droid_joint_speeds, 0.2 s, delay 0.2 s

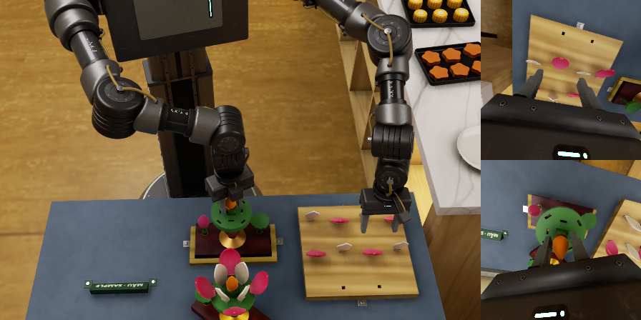R joints 86 -6 -106 75 -73 0 161, 502 28 162, 0 0 -100, -20 98 0, 35. L joints 87 31 -116 59 -58 9 -71, 652 370 144, 12 -3 -99, -23 -97 0, 67. Torso joints 868. Base. Camera 1326 -139 1382, -61 14 -78, 25 97 -2

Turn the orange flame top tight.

[0.24, -0.03, -0.38, 0.17, 0.39, 0.27, -1.83, 0.68, 0.02, 0.01, 0.00, 0.02, -0.02, 0.00, 0.01, 0.39, -0.009, 0.000, 0.000, 0.00]
